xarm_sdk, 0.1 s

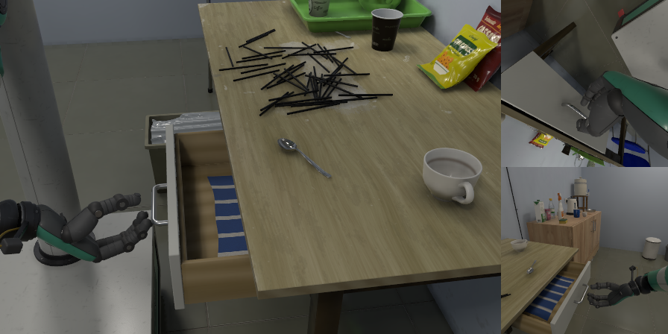R 219 241 664, -35 91 21, -7 19 -98, 34, tips 21 31 153, 30 86 154, 6 85 155. Camera 965 336 1255, -82 12 -56, 15 99 0
arm.set_servo_cartesian([219.4, 240.5, 664.4, -78.0, -0.1, 21.0])
arm.set_gripper_position(244)
arm.move_thumb(21.2, 31.1, 153.3)
arm.move_index(30.2, 85.6, 154.4)
arm.move_middle(6.1, 85.5, 154.7)

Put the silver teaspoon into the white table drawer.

arm.set_servo_cartesian([218.5, 221.6, 674.8, -77.9, -0.1, 21.2])
arm.set_gripper_position(246)
arm.move_thumb(21.4, 31.2, 153.3)
arm.move_index(30.2, 86.6, 154.3)
arm.move_middle(6.1, 85.9, 154.0)
